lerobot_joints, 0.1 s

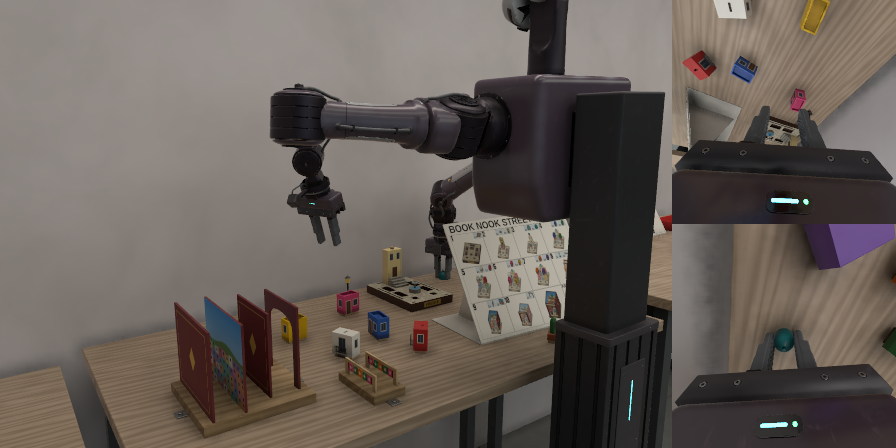R joints 80 13 -137 37 -48 30 -159, 621 -262 14, 0 0 -100, -95 -31 0, 25. L joints 113 78 -114 116 -71 13 59, 429 293 244, 10 -29 -95, 94 34 0, 38. Torso joints 790. Base. Camera -687 969 532, 83 -52 -19, -53 -85 -2
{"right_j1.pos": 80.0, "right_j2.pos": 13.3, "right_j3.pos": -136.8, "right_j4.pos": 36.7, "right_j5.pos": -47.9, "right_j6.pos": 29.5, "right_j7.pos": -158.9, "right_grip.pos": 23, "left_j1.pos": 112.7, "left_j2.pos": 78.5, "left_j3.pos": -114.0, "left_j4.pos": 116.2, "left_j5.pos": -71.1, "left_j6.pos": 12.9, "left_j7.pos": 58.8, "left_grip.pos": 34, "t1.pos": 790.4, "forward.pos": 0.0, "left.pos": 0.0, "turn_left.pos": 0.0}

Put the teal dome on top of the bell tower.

{"right_j1.pos": 80.2, "right_j2.pos": 13.6, "right_j3.pos": -136.7, "right_j4.pos": 37.2, "right_j5.pos": -47.9, "right_j6.pos": 29.2, "right_j7.pos": -158.9, "right_grip.pos": 0, "left_j1.pos": 112.7, "left_j2.pos": 78.5, "left_j3.pos": -114.0, "left_j4.pos": 116.2, "left_j5.pos": -71.1, "left_j6.pos": 12.9, "left_j7.pos": 58.8, "left_grip.pos": 34, "t1.pos": 790.4, "forward.pos": 0.0, "left.pos": 0.0, "turn_left.pos": 0.0}
